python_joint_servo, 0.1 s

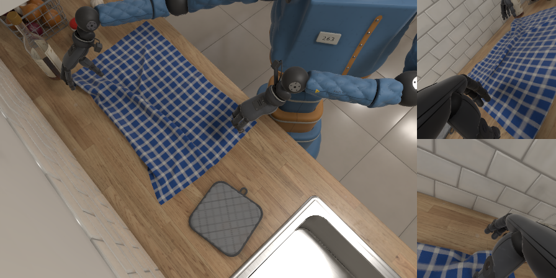R joints -23 55 66 67 51 -69 10, 213 -847 88, 14 13 -98, 46 -89 -6, 89, tips 17 -6 124, 28 100 125, 6 99 125, -17 99 121. L joints 78 -17 -93 81 53 -58 40, 339 -280 101, 0 -1 -100, -42 91 -1, 49, tips 17 -14 123, 27 -79 125, 6 -80 124, -15 -79 121. Torso joints 448. Camera 784 -379 990, -38 -2 -92, -6 100 0
right.servo_j([-0.404, 0.954, 1.149, 1.167, 0.897, -1.211, 0.169])
right.gripper.move(0.089)
right.move_thumb(0.017, -0.006, 0.124)
right.move_index(0.028, 0.100, 0.125)
right.move_middle(0.006, 0.099, 0.125)
right.move_ring(-0.017, 0.099, 0.121)
left.servo_j([1.357, -0.301, -1.619, 1.412, 0.925, -1.019, 0.697])
left.gripper.move(0.049)
left.move_thumb(0.017, -0.014, 0.123)
left.move_index(0.027, -0.079, 0.125)
left.move_middle(0.006, -0.080, 0.124)
left.move_ring(-0.015, -0.079, 0.121)
torso.move(0.448)

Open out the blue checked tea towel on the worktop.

right.servo_j([-0.370, 0.984, 1.138, 1.008, 0.916, -1.151, 0.110])
right.gripper.move(0.096)
right.move_thumb(0.017, -0.013, 0.122)
right.move_index(0.029, 0.106, 0.123)
right.move_middle(0.006, 0.107, 0.125)
right.move_ring(-0.018, 0.107, 0.121)
left.servo_j([1.244, -0.340, -1.618, 1.338, 0.873, -0.984, 0.576])
left.gripper.move(0.040)
left.move_thumb(0.018, -0.024, 0.122)
left.move_index(0.026, -0.073, 0.124)
left.move_middle(0.006, -0.078, 0.124)
left.move_ring(-0.016, -0.077, 0.121)
